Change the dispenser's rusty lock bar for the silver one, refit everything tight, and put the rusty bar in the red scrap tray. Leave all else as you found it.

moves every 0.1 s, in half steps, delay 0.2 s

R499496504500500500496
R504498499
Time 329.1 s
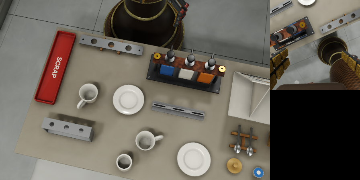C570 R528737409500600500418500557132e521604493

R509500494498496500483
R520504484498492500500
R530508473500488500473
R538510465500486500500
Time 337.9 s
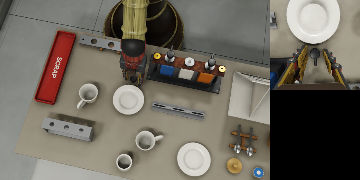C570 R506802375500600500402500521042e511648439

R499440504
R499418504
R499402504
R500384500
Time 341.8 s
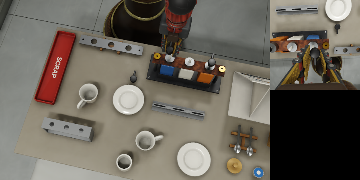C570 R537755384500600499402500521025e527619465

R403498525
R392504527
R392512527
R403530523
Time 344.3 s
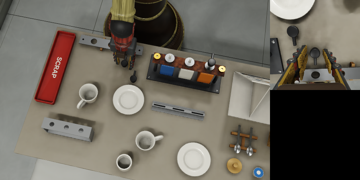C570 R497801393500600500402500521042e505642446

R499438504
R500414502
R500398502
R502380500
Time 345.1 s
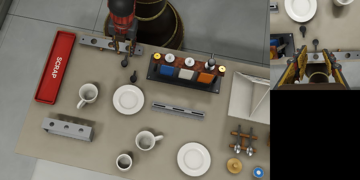C570 R498768393500600499402500521042e508623462

R596450481
R613474478
R622488474
R628496475
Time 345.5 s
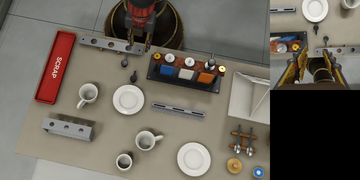C570 R514755389499600500402499521042e516617469

R628496475498500498500
R627496477
R625496476
R621496476
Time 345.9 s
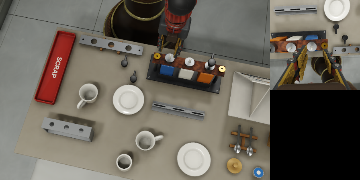C570 R540755383499600500402499522042e527619465

R615498476
R600498479
R580498486
R555500491
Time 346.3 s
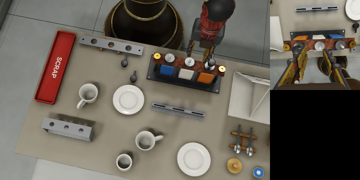C570 R565755378499600500402499521042e538624461

R536504495
R517518497
R506530501
R499530504
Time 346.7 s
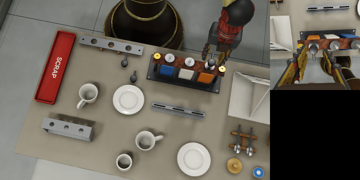C570 R576757375500600500402500521042e545628457

R500520502498500500478
R499510504
R501502504500500500500
Re503502486
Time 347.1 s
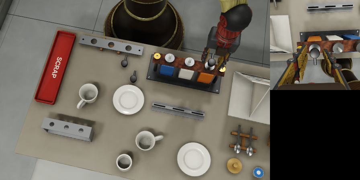C570 R576762375500600500402500522042e546630456

hold
hold
hold
hold
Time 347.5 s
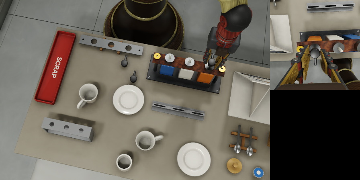C570 R576762375500600500402500521027e546630455

hold
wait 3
R499488504
R499478504
R500466502
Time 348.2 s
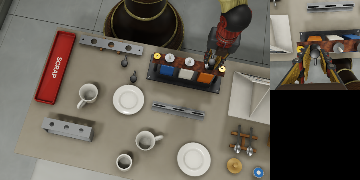C570 R576762375500600500402500521025e546630455

R498454502
R493458494
R485478485
R477492465
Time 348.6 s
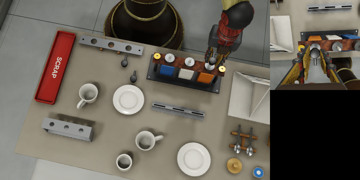C570 R576757375500600500402500522025e545627457

R468498449
R457498432
R447496420
R441494410
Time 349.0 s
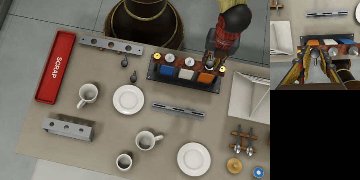C570 R572755368500600500402500522025e543630454

R436498403
R436502401
R439512406
R447530418
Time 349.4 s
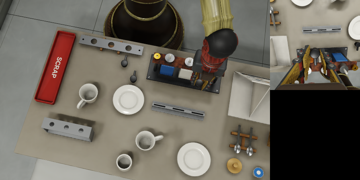C570 R558755347500600501402500521025e537643439

R456550434
R468574455
R481594472
R492608488
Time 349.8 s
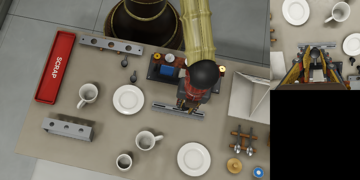C570 R548763330500600501402500522025e533660427

R498610500
R499600504
R501586504
R501566504
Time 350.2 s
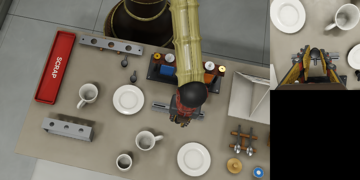C570 R546785327500600501402500522025e533674422

R501550504
R501532504
R501520506498500500517
R499508506
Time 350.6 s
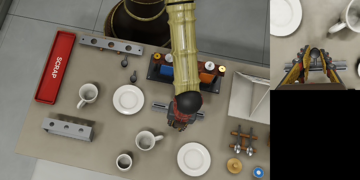C570 R546798326500600500402500522025e533681421

hold
hold
hold
hold
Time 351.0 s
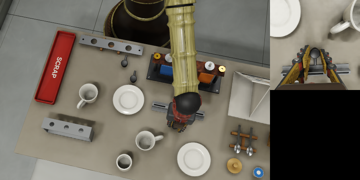C570 R546801327500600499402500522031e533682420

hold
hold
R499488504
R499478504500502500500
R500458502500512500500
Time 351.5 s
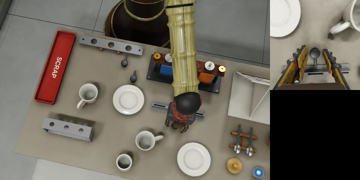C570 R546801327500600500402500522042e533682420

R501442504500526500500
R501420504500552500500
R498410510500576498500
R496412522500590498500
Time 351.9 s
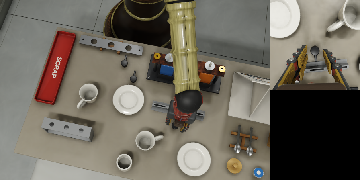C570 R546795327500600499405500530042e533677421

R494424542502594500503
R492442570502596500500
R490454590500600500500
R489462606500604498500
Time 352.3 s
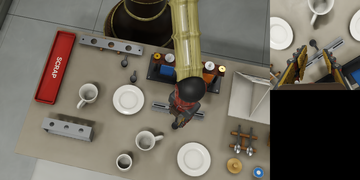C570 R546778331500600500438500579042e532663427

R488462610502606498500
R488464612502606498500
R488466610502604500500
R489468606502602500500
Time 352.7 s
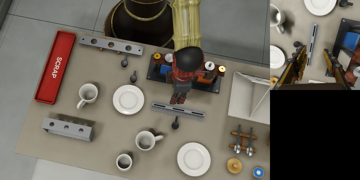C570 R543770351501600499507501600045e531643440

R488468600504596499500
R489472585502580498500
R492480568502564500503
R495490546502546500500
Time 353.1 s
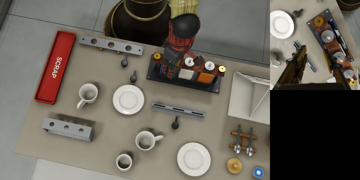C570 R541764372500600499572501569045e529628455

R498504530504530501500
R499520516502514500500
R498530508
R499528504
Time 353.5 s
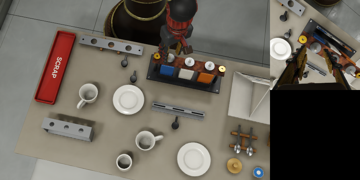C570 R540762383500600499592500539045e528623461

R499518504500500500476
R500508502
hold
hold
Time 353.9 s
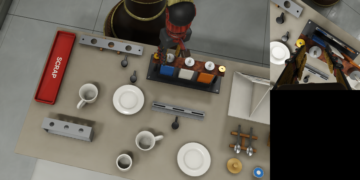C570 R540768384500600500593500538048e529626459

hold
hold
hold
hold
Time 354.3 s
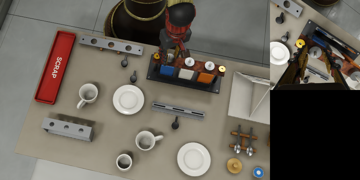C570 R540769383500600500593500538036e529626458

hold
hold
hold
hold
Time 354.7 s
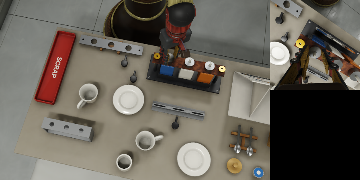C570 R540769384500600500593500538033e529626458

R499496504500468500500
R497496504500434500500
R497496504500404500500
R497496504500386500500
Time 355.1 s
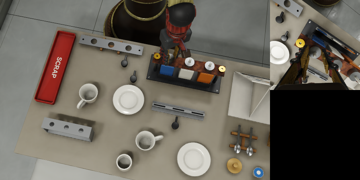C570 R540769383500600500586500551033e529626459

R497496504500376500500
R497496504500376500500
R497496504500376500500
R497496504500376500500
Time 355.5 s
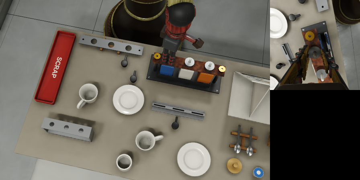C570 R540769384500600500534500594033e528626459

R497496504500376500500
R497496504500376502500
R498496502500376502500
R498496502500374500500
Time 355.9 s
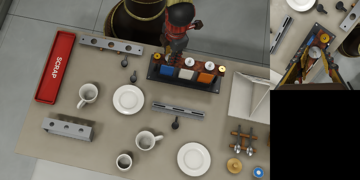C570 R540769384501600500440500580033e528626459

R498496502500376500500
R498496502500376500500
R500496502498376500500
R500496502498376500500
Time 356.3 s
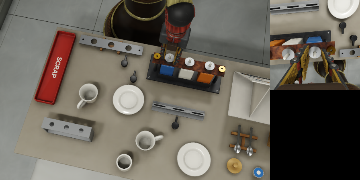C570 R539769384500600500401500515033e528626459

R500496502498376500500
R500496502500376502500
R500496502500376502500
R499496504498378502500
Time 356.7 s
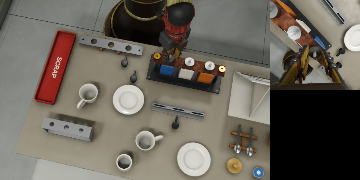C570 R539769383501600500426501433032e528626459

R499496504498378500500
R499496504500376500500
R499496504498376500500
R499496504498376500500
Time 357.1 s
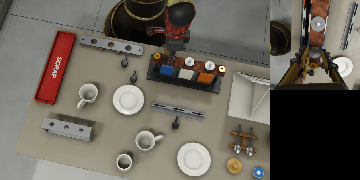C570 R539768383500600500505500400032e528626459

R499496504498378500500
R499496504498382500500
R499496504500404500500
R499496504500432500510
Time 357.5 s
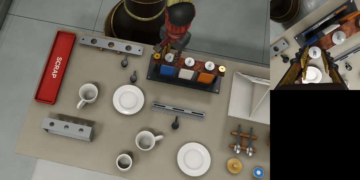C570 R539768383500600500581500441032e528626459

R499496504500464500500
hold
R499496504500498500500
hold
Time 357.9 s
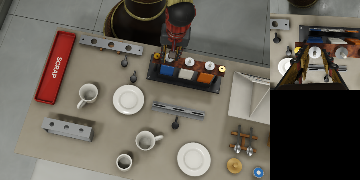C570 R540768383500600500599500489032e528626459

hold
R500496502500506500500
R500496502500530500500
R500496502500560500500
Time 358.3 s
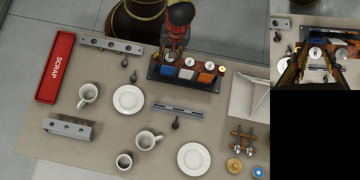C570 R539768384500600500599500490043e528626459

R500496502498588500500
R500498502498606500500
R500498502500614500500
R500496502500614500500
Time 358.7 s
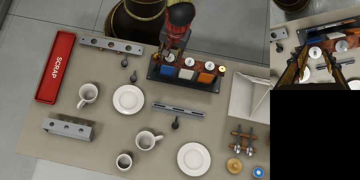C570 R539768383500600500588500453043e528626459

R500496502500614500500
R499496504500616500500
R499498504500616500500
R500496502500616500500
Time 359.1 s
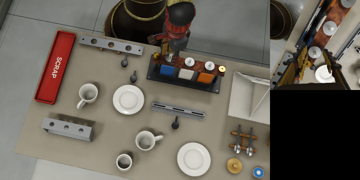C570 R540768383500600500516500401043e528626459

R500496502500616500500
R497496504500616500500
R499498504500614498500
R499498504500614498500
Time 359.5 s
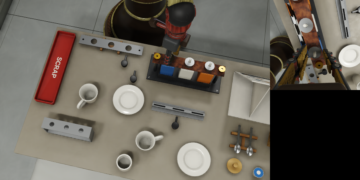C570 R539768383500600500446500416043e528626459

R499496504500616500500
R499496504500616500500
R499496504500616500500
R499496504500614500500
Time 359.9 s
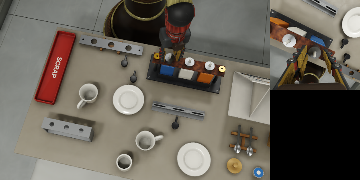C570 R539769384500600500400500493043e528626459

R500496502500614500500
R500496502500616500500
R499498504500616500500
R501498504500616500500
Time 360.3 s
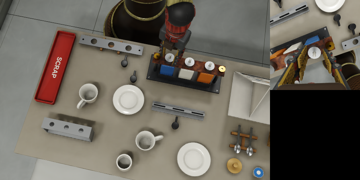C570 R539769384500600500421500561043e528626459

R501496504500616500500
R502496502498616500500
R500496502498614500500
R500496502500610500500
